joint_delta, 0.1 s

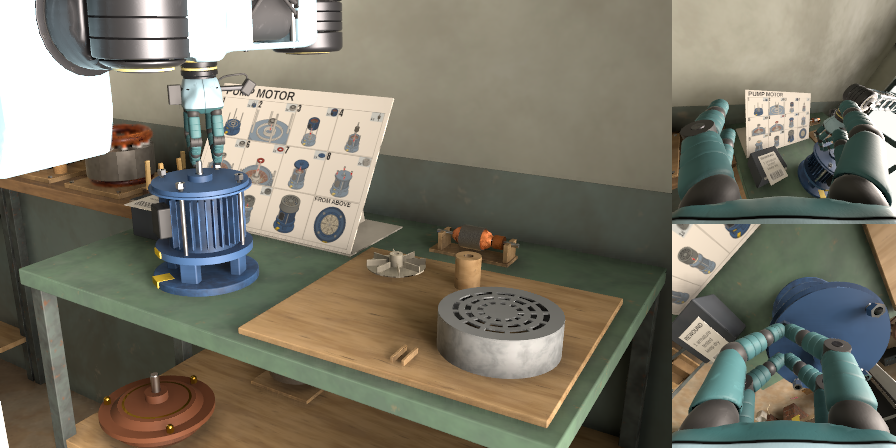R joints 88 7 -92 82 -92 87 25, 452 46 192, 1 0 -100, -63 -78 0, 0, tips 19 -6 130, 19 7 130, -19 5 130, -19 -5 130. L joints -1 22 55 127 -81 85 -108, 411 366 404, 80 -60 -7, -55 -77 31, 112, tips 19 66 131, 19 -66 131, -19 -66 131, -19 66 131. Torso joints 772. Base. Camera -441 -784 472, 80 51 -32, 54 -84 -1

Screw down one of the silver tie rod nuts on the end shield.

R494477502459497502842500t499514492i500478488m500479488r500521488 L501501500499500500500500 B500500500
